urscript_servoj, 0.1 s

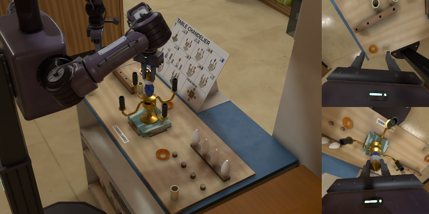R joints 116 10 -114 94 -69 25 -39, 471 -3 1059, 0 0 -100, -52 85 0, 27. L joints 126 72 -132 113 -79 6 -82, 412 364 1008, 0 0 -100, -49 -87 0, 63. Torso joints 793. Base. Camera -199 -1228 2022, 40 67 -62, 86 -50 1
servoj([2.0319, 0.1724, -1.9853, 1.6333, -1.2125, 0.4276, -0.6739]) # right
rq_move(193) # right
servoj([2.1937, 1.2578, -2.3014, 1.9725, -1.3759, 0.1134, -1.4258]) # left
rq_move(110) # left
set_torso([0.793])
set_base([0.000, 0.000, 0.0000])

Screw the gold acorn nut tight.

servoj([2.0208, 0.1755, -1.9720, 1.6307, -1.2282, 0.4199, -0.2261]) # right
rq_move(255) # right
servoj([2.1944, 1.2571, -2.3008, 1.9732, -1.3770, 0.1139, -1.4246]) # left
set_base([0.000, 0.000, 0.0001])
